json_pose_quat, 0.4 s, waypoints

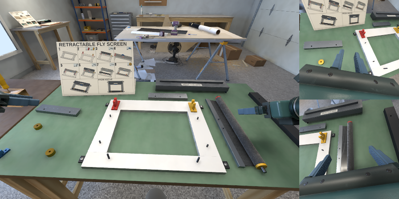R 476 -370 130, 69 14 -71, 16 -99 -4, 110. L 424 396 193, 69 -33 -65, -42 -91 2, 30. Base. Head 2 38. Camera 116 3 448, 79 3 -61, 4 -100 0
{"right": {"position": [0.476, -0.370, 0.130], "rotation": [0.050, -0.922, -0.065, -0.377], "gripper": 0.110}, "left": {"position": [0.424, 0.396, 0.193], "rotation": [0.097, 0.887, -0.191, 0.409], "gripper": 0.030}, "base": [0.000, 0.000, 0.000], "head": [0.040, 0.658]}

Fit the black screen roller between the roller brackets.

{"right": {"position": [0.477, -0.356, 0.106], "rotation": [0.043, -0.908, 0.013, -0.416]}}
